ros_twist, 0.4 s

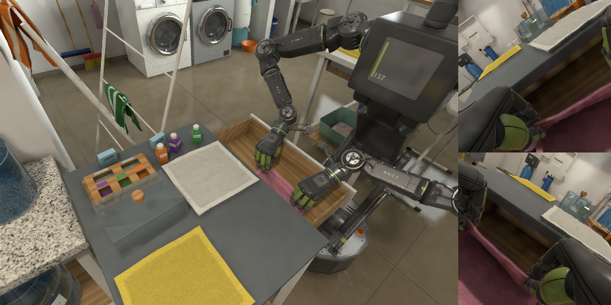R 439 -155 791, 26 21 -94, 95 14 29, 0, tips 18 41 125, 21 52 126, 8 51 127, -12 47 121, -27 49 109. L 459 5 792, 27 -14 -95, -95 14 -29, 0, tips 17 -40 125, 21 -54 126, 6 -50 127, -13 -47 121, -27 -49 110. Base. Camera 982 231 1495, -48 -53 -70, -78 62 6

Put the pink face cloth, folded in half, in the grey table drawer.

right_twist: {linear: {x: -0.017, y: 0.001, z: -0.018}, angular: {x: 0.03, y: 0.04, z: 0.00}}
right_gripper: {position: 0.000}
right_thumb: {thumb_x: 0.000, thumb_y: 0.000, thumb_z: 0.000}
right_index: {index_x: 0.000, index_y: 0.000, index_z: 0.000}
right_middle: {middle_x: 0.000, middle_y: 0.000, middle_z: 0.000}
right_ring: {ring_x: 0.000, ring_y: 0.000, ring_z: 0.000}
right_little: {little_x: 0.000, little_y: 0.000, little_z: 0.000}
left_twist: {linear: {x: -0.012, y: 0.000, z: -0.017}, angular: {x: 0.03, y: 0.00, z: 0.02}}
left_gripper: {position: 0.000}
left_thumb: {thumb_x: 0.000, thumb_y: 0.000, thumb_z: 0.000}
left_index: {index_x: 0.000, index_y: 0.000, index_z: 0.000}
left_middle: {middle_x: 0.000, middle_y: 0.000, middle_z: 0.000}
left_ring: {ring_x: 0.000, ring_y: 0.000, ring_z: 0.000}
left_little: {little_x: 0.000, little_y: 0.000, little_z: 0.000}
cmd_vel: {linear: {x: 0.000, y: 0.000}, angular: {z: 0.000}}
